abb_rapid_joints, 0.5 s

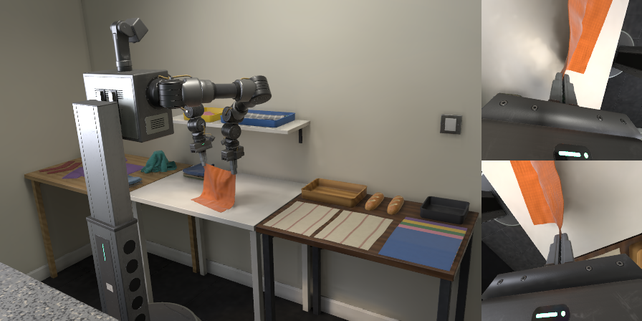R joints 88 28 -124 108 -55 -14 84, 459 -210 983, 5 3 -100, 99 -12 4, 2. L joints 89 2 -124 91 -47 -3 81, 485 16 983, 3 -14 -99, -99 12 -4, 2. Torso joints 938. Base. Camera -1066 -1552 1645, 73 62 -29, 63 -77 -6
T_ROB_R: MoveAbsJ [88.4,27.6,-123.7,108.2,-54.7,-13.8,83.7], vmax, fine, tool0;
T_ROB_R: g_MoveTo 1.9;
T_ROB_L: MoveAbsJ [88.8,2.0,-124.5,90.5,-47.3,-2.7,81.0], vmax, fine, tool0;
T_ROB_L: g_MoveTo 1.9;
Set_torso [937.9];
Set_base [0.0,0.0,0.0];

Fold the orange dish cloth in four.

T_ROB_R: MoveAbsJ [84.1,26.3,-124.5,100.9,-51.0,-17.8,78.6], vmax, fine, tool0;
T_ROB_R: g_MoveTo 0.0;
T_ROB_L: MoveAbsJ [84.2,1.0,-125.8,82.8,-44.2,-5.8,75.1], vmax, fine, tool0;
T_ROB_L: g_MoveTo 0.4;
Set_torso [940.5];
